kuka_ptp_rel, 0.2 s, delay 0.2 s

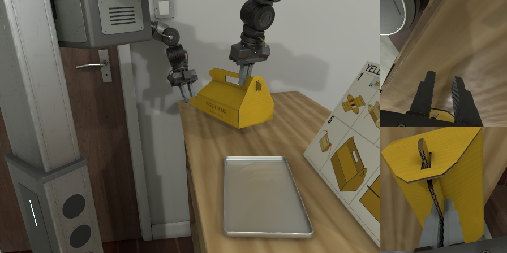R joints 77 53 -87 125 -71 -11 89, 433 -252 192, 11 28 -96, -93 36 0, 3. L joints 74 15 -109 57 -49 27 26, 567 93 52, -18 -47 -87, 93 -36 0, 24. Torso joints 867. Base. Camera -428 -773 422, 70 62 -35, 64 -76 -5

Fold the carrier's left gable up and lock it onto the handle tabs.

R: GRIP(0.0)
L: PTP_REL {A1 -0.97, A2 -1.23, A3 0.49, A4 0.02, A5 0.40, A6 -1.41, A7 0.82}
